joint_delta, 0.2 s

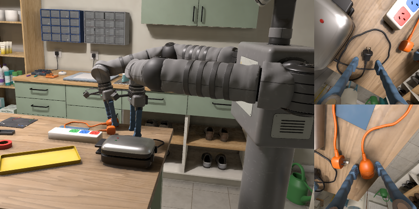R joints 94 44 -115 59 -102 102 -46, 590 -428 888, -21 4 -98, 42 -90 -13, 55. L joints 90 -19 -99 62 -115 95 -108, 467 -238 920, 2 -4 -100, 36 -93 4, 54. Camera 376 899 1341, 0 -97 -26, -100 -1 4

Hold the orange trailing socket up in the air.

R500501500501500499501500 L467494482485489472508500
